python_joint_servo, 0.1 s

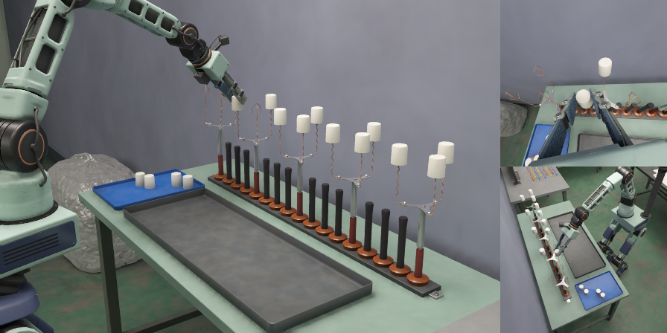R joints -19 30 -18 89 13 18 -4, 754 64 326, 71 1 -70, 1 -100 0, 32. Torso joints 302. Base. Camera -505 -1156 696, 69 64 -32, 67 -74 -2
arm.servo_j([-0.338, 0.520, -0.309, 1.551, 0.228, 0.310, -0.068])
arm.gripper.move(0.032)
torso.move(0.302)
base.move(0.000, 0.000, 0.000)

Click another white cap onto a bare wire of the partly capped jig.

arm.servo_j([-0.345, 0.516, -0.318, 1.537, 0.221, 0.330, -0.060])
arm.gripper.move(0.000)
